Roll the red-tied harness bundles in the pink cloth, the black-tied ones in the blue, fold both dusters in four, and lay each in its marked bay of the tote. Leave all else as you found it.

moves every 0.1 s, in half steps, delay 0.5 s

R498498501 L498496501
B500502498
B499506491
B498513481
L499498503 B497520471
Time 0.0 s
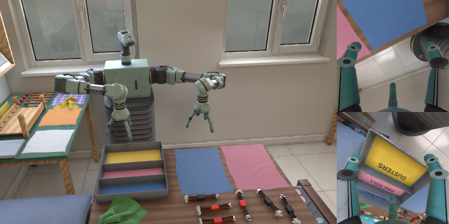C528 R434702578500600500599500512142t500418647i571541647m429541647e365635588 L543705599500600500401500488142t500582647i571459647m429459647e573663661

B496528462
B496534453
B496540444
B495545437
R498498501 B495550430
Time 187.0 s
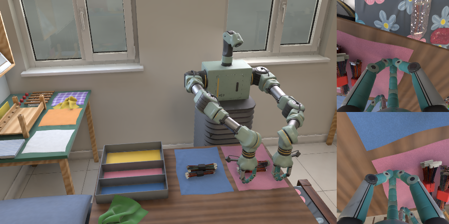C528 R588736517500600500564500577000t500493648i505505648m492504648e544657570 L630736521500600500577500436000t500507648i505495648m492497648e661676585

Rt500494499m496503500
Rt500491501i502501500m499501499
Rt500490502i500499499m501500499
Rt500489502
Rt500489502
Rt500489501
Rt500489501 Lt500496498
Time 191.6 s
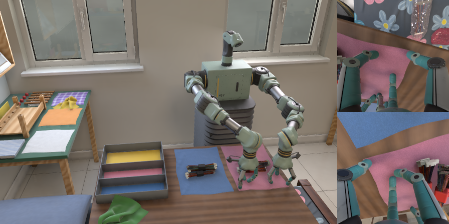C528 R590739520501600502564498577039t500440646i510505646m489506647e544658570 L631739520500600500577500436071t500543647i538478647m463479647e661678585

Rt500516500
Rt500508503
Rt500508502
R499500506t500507502
Rt500510501 Li498500500
Rt500510501
Rt500510501
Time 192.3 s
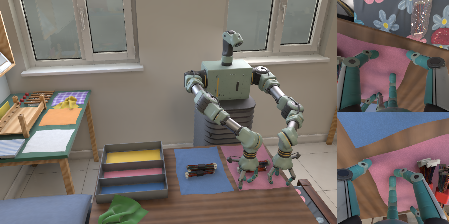C528 R590739520501600502564498577035t500447647i510505646m489506647e545658570 L631739520500600500577500436070t500543647i538478647m463479647e660678585

Rt500510500
Rt500511500
Rt500511500
Rt500511500
Rt500511499
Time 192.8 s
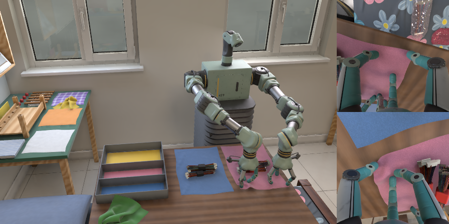C528 R590739520501600501564499577028t500457649i510505646m489506647e545658570 L631739520500600500577500436070t500543647i537478647m463479647e660678585

Rt500511498 Li499501500
Rt500512498
Rt500511498
Rt500510498 Li498501499
Rt500511497 Lm499499500
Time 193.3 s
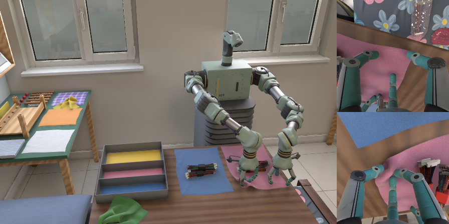C528 R590739520501600501564499577017t500473649i510505646m489506647e545658570 L631739520500600500577500436070t500543647i537478647m463479647e660678585

Rt500511497
Rt500510496 Li501500500
Rt500507497 L500500504i501499501
hold
Lt500496500i497502501m503502500
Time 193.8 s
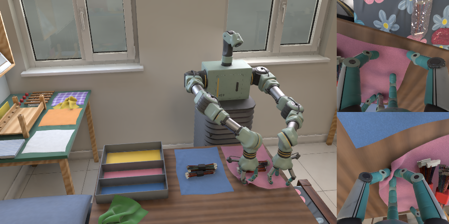C528 R590739520501600502564498577007t500488646i510505646m489506647e545658570 L630739520500600500577500436069t500543647i537479646m463479647e660678585

Lt500495500i496502500m504502500
Lt500495500
Lt500495500i496502500m504503500
Lt500495500i496502500m504503500
Lt500495500i496502500
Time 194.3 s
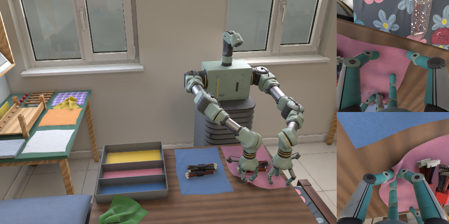C528 R590739520501600502564498577004t500494645i510507646m490507647e544658570 L631739520500600500577500436068t500542647i536479646m463478646e661678585

Lt500495500i496502500m504503500
Lt500495500i496503500m504502500
Lt500495500i496503500m504502500
Lt500495500i496503500m504503500
Lt500495500i496503500m504503500
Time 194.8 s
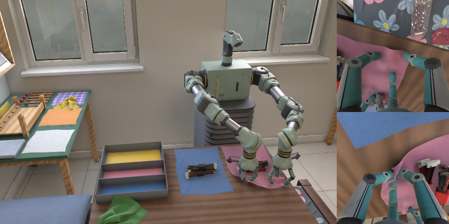C528 R590739520501600502564498577004t500494645i510507647m490507647e544658570 L630739520500600500577500436056t500534647i532481646m468481646e661678585

Lt500495500i496503500m504503500
Lt500495500i496503500m504503500
Lt500495500i496502500m505503500
Lt500495500i496503500
Lt500495500i495503500m505503500
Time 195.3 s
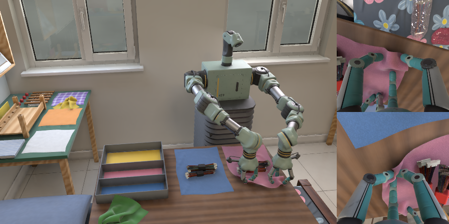C528 R590739521501600502564498577004t500494645i510507647m490507647e544658570 L630739520500600500577500436044t500526647i526485647m471483647e661678585

Lt500495500i496503500m505504499
Lt500495500i495502500m503502499
Lt500495500i495502500m501501499
Lt500495500i495502500
Lt500495500i496503500
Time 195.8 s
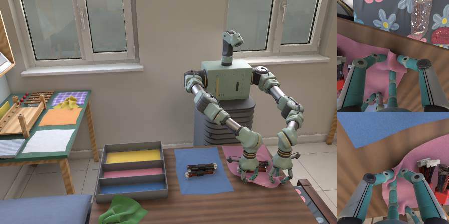C528 R590739521501600502564498577004t500494645i510507647m489507647e544658570 L630739520499600500577500436034t500519647i522488647m474484647e661678585

Lt500495500i496503500
Lt500495500i496503500
Lt500495500i496503500
Lt500495500i496503500
Lt500495500i496503500
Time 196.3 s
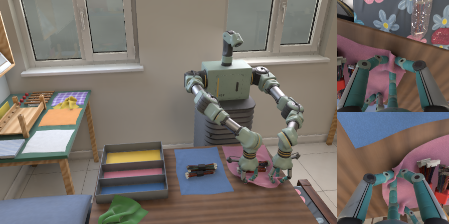C528 R590739521501600502564498577004t500494645i510507647m489507647e544658570 L631739521500600500577500436022t500511647i515490647m475485646e661678585

Lt500495500i496503500
Lt500498499i499502499
Lt500492495i490507494m509506497
Lt500486492i483511489m517510493
L499502503t500482489i478514485m521512490
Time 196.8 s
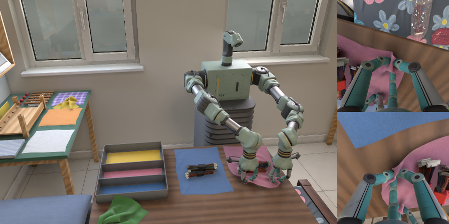C528 R590739521501600502564498577004t500494645i510507647m489507647e545658570 L631739521500600500577500436015t500505647i511493647m475485646e661678585

Lt500483490
Lm508505496
hold
hold
hold
hold
